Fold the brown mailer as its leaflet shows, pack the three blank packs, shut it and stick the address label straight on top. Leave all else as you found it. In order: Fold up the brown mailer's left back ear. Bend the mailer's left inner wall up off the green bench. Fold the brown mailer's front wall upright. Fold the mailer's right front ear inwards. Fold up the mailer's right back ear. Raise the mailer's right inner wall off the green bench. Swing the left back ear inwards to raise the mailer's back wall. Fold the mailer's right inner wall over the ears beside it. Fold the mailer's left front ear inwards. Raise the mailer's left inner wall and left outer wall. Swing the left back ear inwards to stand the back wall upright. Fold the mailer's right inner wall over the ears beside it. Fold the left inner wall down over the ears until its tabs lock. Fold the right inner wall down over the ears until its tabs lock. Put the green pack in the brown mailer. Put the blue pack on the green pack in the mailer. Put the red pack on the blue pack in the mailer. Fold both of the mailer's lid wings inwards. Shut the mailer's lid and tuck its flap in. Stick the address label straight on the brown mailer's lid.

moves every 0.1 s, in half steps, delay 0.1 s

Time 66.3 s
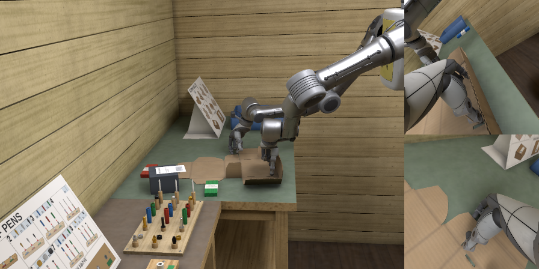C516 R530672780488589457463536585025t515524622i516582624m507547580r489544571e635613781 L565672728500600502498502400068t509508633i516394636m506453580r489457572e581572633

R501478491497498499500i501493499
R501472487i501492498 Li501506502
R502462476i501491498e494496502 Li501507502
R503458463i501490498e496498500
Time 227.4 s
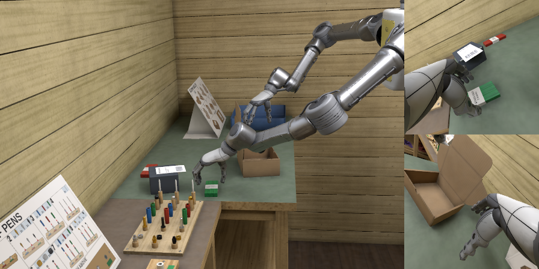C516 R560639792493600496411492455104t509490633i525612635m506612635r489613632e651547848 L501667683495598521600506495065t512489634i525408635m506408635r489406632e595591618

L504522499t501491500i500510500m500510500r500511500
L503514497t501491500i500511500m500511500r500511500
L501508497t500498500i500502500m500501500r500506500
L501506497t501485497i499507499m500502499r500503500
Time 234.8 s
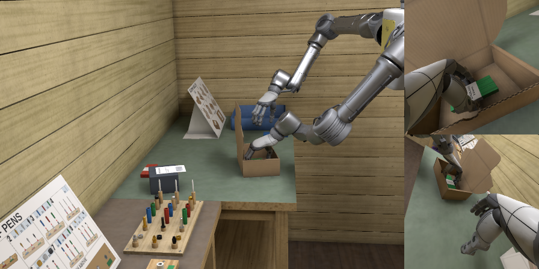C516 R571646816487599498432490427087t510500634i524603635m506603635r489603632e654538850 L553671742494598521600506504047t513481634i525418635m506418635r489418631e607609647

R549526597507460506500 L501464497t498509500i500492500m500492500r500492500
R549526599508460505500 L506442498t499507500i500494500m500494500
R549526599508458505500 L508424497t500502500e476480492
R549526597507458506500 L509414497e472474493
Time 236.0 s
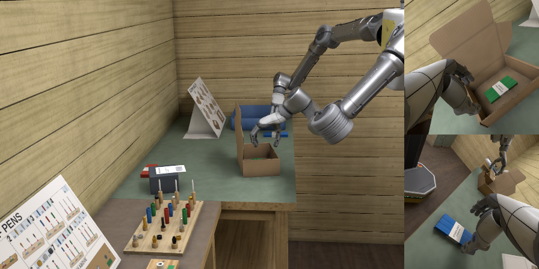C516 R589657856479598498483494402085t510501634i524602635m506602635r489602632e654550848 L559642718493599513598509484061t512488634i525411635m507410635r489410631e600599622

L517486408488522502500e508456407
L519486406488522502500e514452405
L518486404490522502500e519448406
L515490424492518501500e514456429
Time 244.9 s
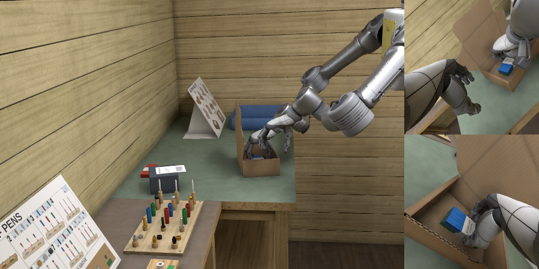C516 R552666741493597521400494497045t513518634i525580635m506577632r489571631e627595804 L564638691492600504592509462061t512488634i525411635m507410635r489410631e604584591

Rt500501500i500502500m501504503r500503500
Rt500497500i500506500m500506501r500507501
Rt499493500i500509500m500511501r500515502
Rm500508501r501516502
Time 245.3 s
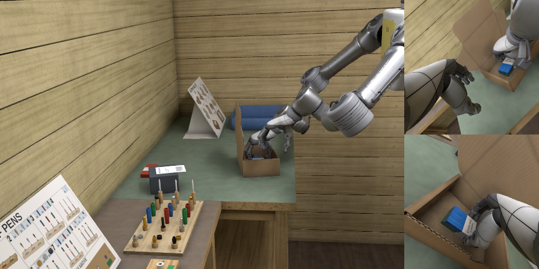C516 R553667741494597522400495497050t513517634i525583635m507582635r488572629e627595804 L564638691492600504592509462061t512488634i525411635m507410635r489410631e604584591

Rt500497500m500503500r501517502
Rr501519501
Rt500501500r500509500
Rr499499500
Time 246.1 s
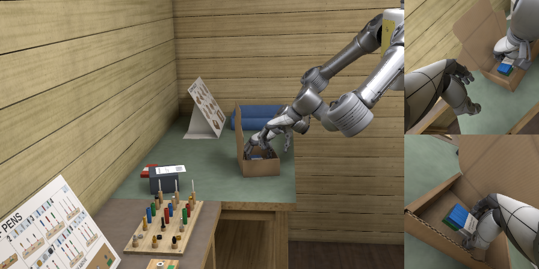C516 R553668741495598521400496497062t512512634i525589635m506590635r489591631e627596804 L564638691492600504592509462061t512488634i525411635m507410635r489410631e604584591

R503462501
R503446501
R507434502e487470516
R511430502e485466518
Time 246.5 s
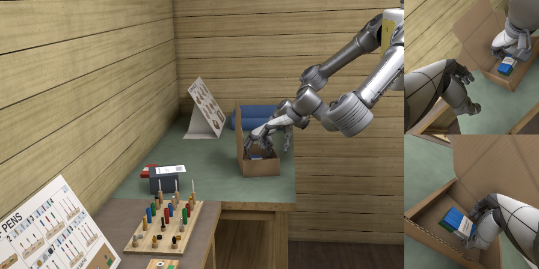C516 R553660741495598521400495497062t512512634i525589635m506590635r489590631e626593806 L564638691492600504592509462061t512488634i525411635m507410635r489410631e604584591

R511428500e487468517
R511418519496500501500e498464535
R514404548493500505500e515450565
R517394570489498506500e530440583
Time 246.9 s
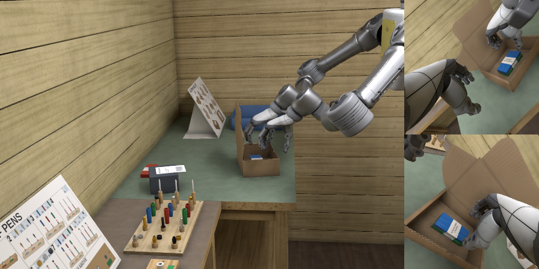C516 R555644742494598520400494497062t512512634i525589635m506590635r489590631e625586812 L564638691492600504592509462061t512488634i525411635m507410635r489410631e604584591

R518392577488498507500e540434585
R518392577488498507500e547430581
R516392573489498506500e549424576
R516392573489498506500e554418572
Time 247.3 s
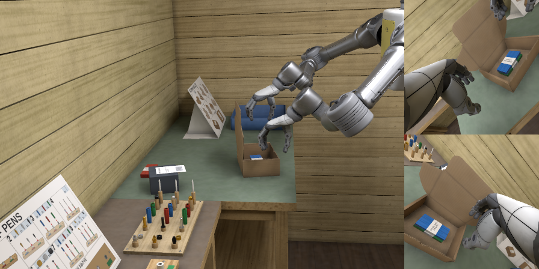C516 R558622757488599511401489496062t512512634i525589635m506590635r489590631e634572830 L564638691492600504592509462061t512488634i525411635m507410635r489410631e604584591

R516392573490498508500e560418565
R516392573488498509500e569416560
R516394573488498507500e572412552
R514420555491498505500e558432536
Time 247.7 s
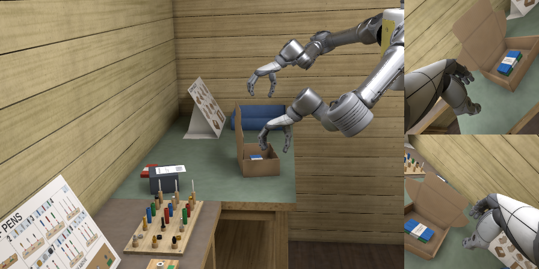C516 R561599773482598503402482496062t512512634i524589635m506590635r489590631e648554845 L564638691492600504592509462061t512488634i525411635m507410635r489410631e604584591

R506462523
hold
hold
hold
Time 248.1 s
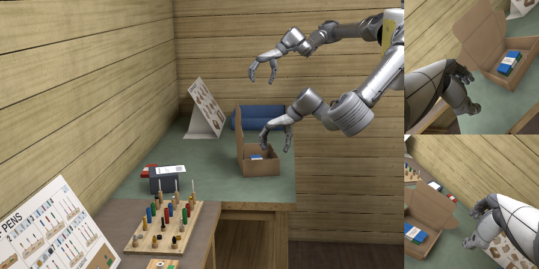C516 R562588780480598499402480495062t512512634i524589635m506590635r489590631e655545850 L564638691492600504592509462061t512488634i525411635m507410635r489410631e604584591

R504498499
hold
R505498502
R504500500
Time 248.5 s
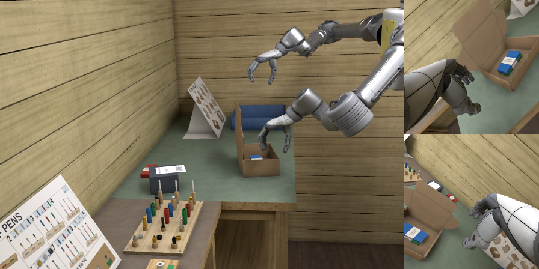C516 R562588780480598499402480495062t512512634i524589635m506590635r489590631e655545850 L564638691492600504592509462061t512488634i525411635m507410635r489410631e604584591

R502500499
hold
hold
hold
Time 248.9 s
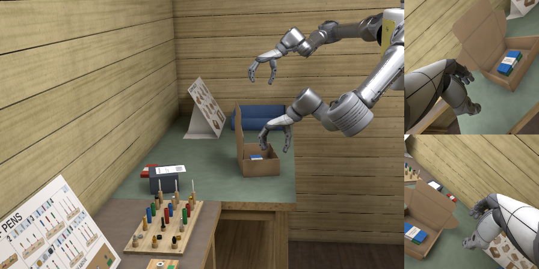C516 R562589780480598499402480495062t512512634i524589635m506590635r489590631e656545850 L564638691492600504592509462061t512488634i525411635m507410635r489410631e604584591

B502502505
B506505515
B510508525
B514512535
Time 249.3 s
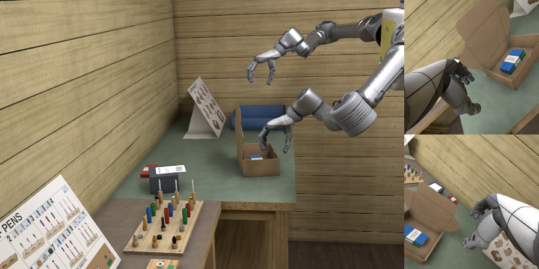C516 R559588776480598498402480493062t512512634i524589635m506590635r489590631e651545848 L563638687492600504593509464061t512488634i525411635m507410635r489410631e605584588

B518515545
B521518554
B524521561
B526524567
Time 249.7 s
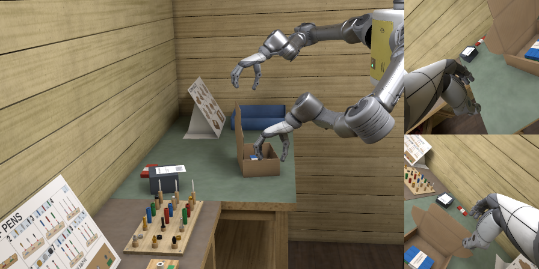C516 R539589748481598495404480479062t512512634i524589635m506590635r489590631e624545835 L556638661491600502597509478061t512488634i525411635m507410635r489410631e612584572

B528525573
B529526577
B530528579
B531528579
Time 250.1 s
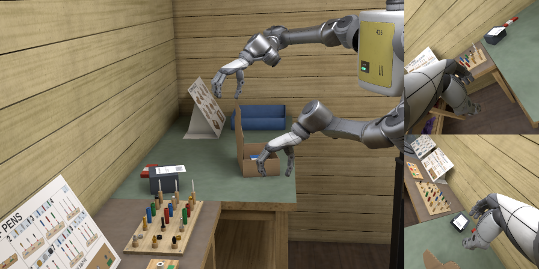C516 R519589702482598491411480458062t512512634i524589635m506590635r489590631e583545806 L554638620491600501600509500061t512488634i525411635m507410635r489410631e628584547

B531528580
B529527578
B528526573
B527524568
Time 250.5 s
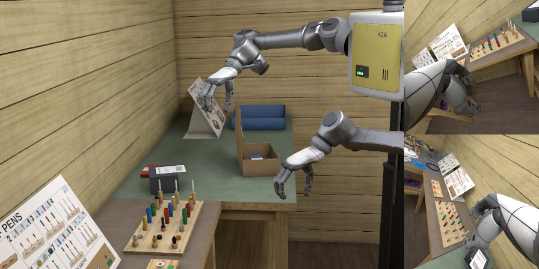C516 R509589648485598488424480438062t512512634i524589635m506590635r489590631e547545765 L563639577491600499597509523061t512488634i525411635m507410635r489410631e652584523

B524521562
B521518555
B518516547
B515513537
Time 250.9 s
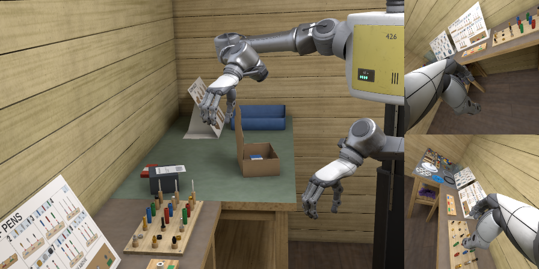C516 R510589607487598485436480426062t512512634i524589635m506590635r489590631e525545727 L576638547491600497591509540061t512488634i525411635m507410635r489410631e674584509

B511509527
R502498505 B506505517
hold
hold
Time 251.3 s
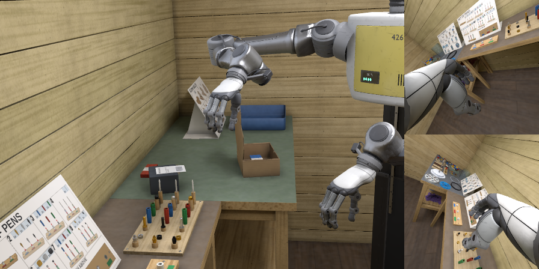C516 R513589590488598484442480421062t512512634i524589635m506590635r489590631e518545708 L582639535492600497588509547061t512488634i525411635m507410635r489410631e686584504

hold
hold
hold
hold
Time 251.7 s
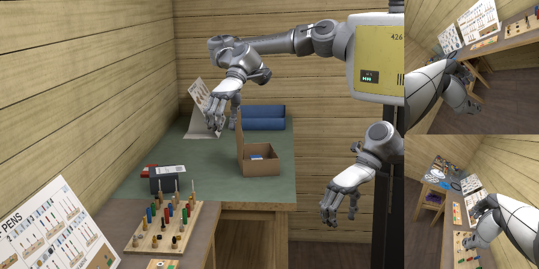C516 R513589592488598484442480421062t512512634i524589635m506590635r489590631e518545708 L582638537492600496588509547061t512488634i525411635m507410635r489410631e686584504

hold
hold
hold
hold
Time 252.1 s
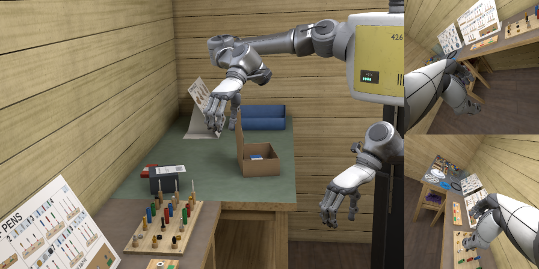C516 R513589591488598484442480421062t512512634i524589635m506590635r489590631e518545708 L582638536492600496588509547061t512488634i525411635m507410635r489410631e685584504

E498500
E483503
E456506
E424511
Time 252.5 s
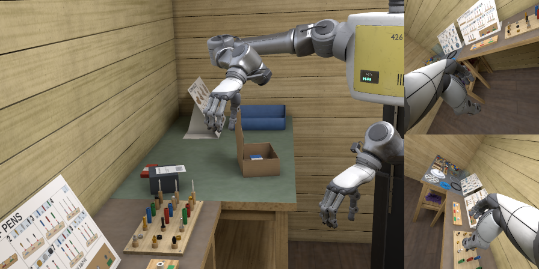C516 R512589591488598484442480421062t512512634i524589635m506590635r489590631e518545708 L582638536492600496588509547061t512488634i525411635m507410635r489410631e685584504

E392516
E368520
E352522
E346523
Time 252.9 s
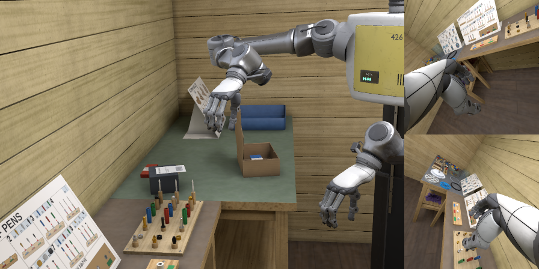C516 R513589592488598484442480421062t512512634i524589635m506590635r489590631e518545708 L582638536492600496588509547061t512488634i525411635m507410635r489410631e685584504

E352522
E368519
E394515
E428510
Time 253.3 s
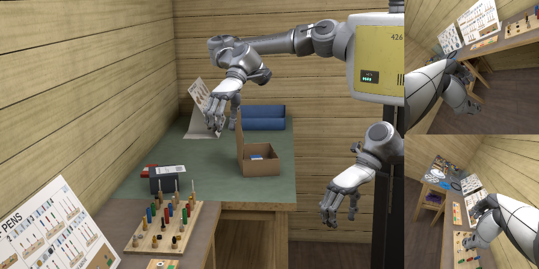C516 R513589592488598484442480421062t512512634i524589635m506590635r489590631e518545708 L582638536492600496588509547061t512488634i525411635m507410635r489410631e685584504

hold
hold
hold
hold
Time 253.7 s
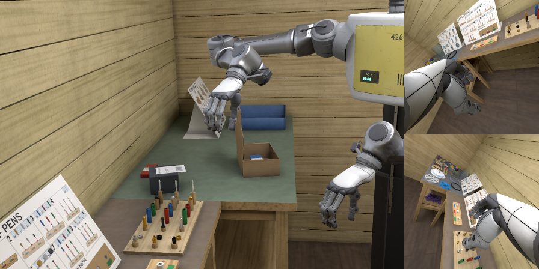C516 R513589592488598484442480421062t512512634i524589635m506590635r489590631e518545708 L582638536492600496588509547061t512488634i525411635m507410635r489410631e685584504

hold
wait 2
R480518545501510499500
R456538589500518497500
R447546609500520497500
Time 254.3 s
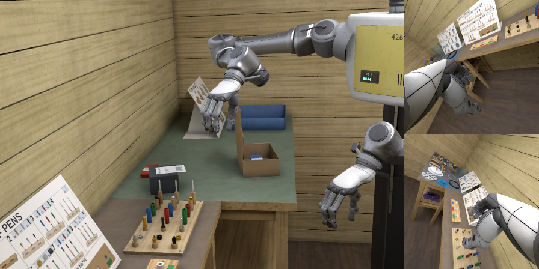C516 R509591598488598485438481424062t512512634i524589635m506590635r489590631e519545711 L582639536492600497588509547061t512488634i525411635m507410635r489410631e685584504

R448546610503522497500
R447546606503522497500e539470568
R447548603503522497500e535466558
R448548601503522497500
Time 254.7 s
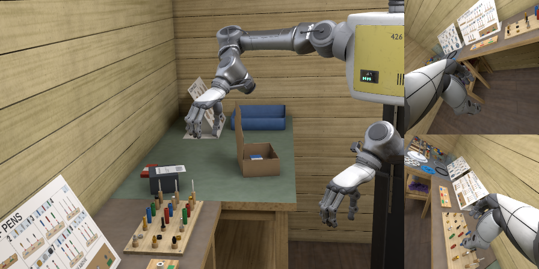C516 R497602621488599488426483435062t512512634i524589635m506590635r489590631e528539730 L582638537492600496588509547061t512488634i525411635m507410635r489410631e685584504

R448546604500522497500
R448544604500522497500
R448546604503522497500
R447546606503522497500
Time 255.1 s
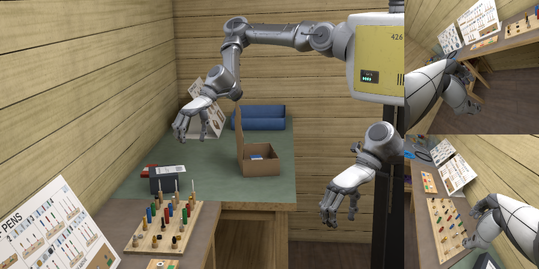C516 R485612644489599490416486448062t512512634i524589635m506590635r489590631e536532740 L582638536492600496588509547061t512488634i525411635m507410635r489410631e685584504

R448546604503522497500
R448544604503522497500
R448544604501522499500
R448544604501522499500e506508506
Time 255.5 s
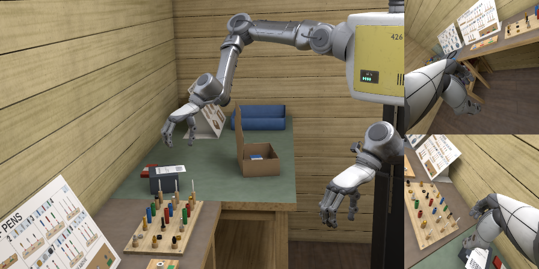C516 R473623666491599493408489462062t512512634i524589635m506590635r489590631e540530745 L582638536492600496588509547061t512488634i525411635m507410635r489410631e685584504

R448546604503522497500e503512506
R450544603503522497500e503520506
R450546603501522499500e503528506
R450546603501522499500
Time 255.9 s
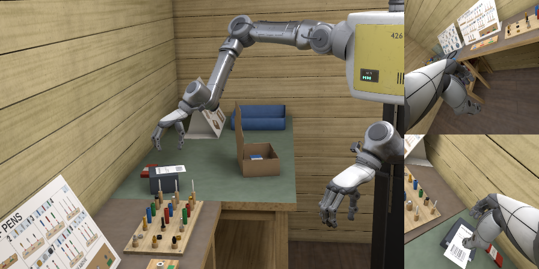C516 R462633689493600496403492477062t512512634i524589635m506590635r489590631e542531746 L582638536492600496588509547061t512488634i525411635m507410635r489410631e685583505

R448542604504522499500
R448544604503522497500
R448544604501522499500
R448546604503522500500
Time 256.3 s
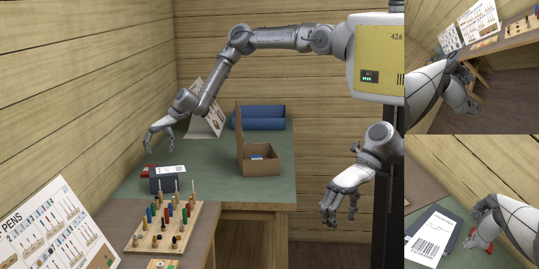C516 R450644712495600497400495493062t512512634i524589635m506590635r489590631e541539746 L582638536492600496588509547061t512488634i525411635m507410635r489410631e686584504

R448546601504522499500
R448546601504522499500
R451542593504522499500
R469522556503514500500
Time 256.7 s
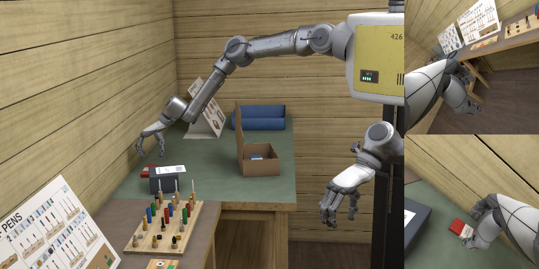C516 R438654735497600499400497509062t512512634i524589635m506590635r489590631e537551740 L582638536492600496588509547061t512488634i525411635m507410635r489410631e686584504

R487502515
hold
hold
hold
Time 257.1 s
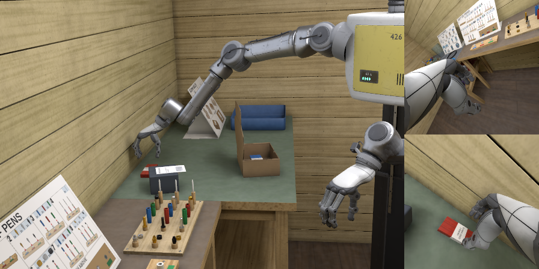C516 R435656740497600500401497513062t512512634i524589635m506590635r489590631e534555735 L582638536492600496588509547061t512488634i525411635m507410635r489410631e686584504

hold
R503498497
R503498494
hold
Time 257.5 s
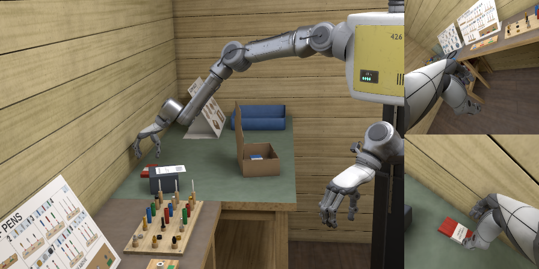C516 R435656740497600500401497513062t512512634i524589635m506590635r489590631e534555735 L582638536492600496588509547061t512488634i525411635m507410635r489410631e686584504

R506496497
hold
hold
R503528500t500501500i500499500r500499500
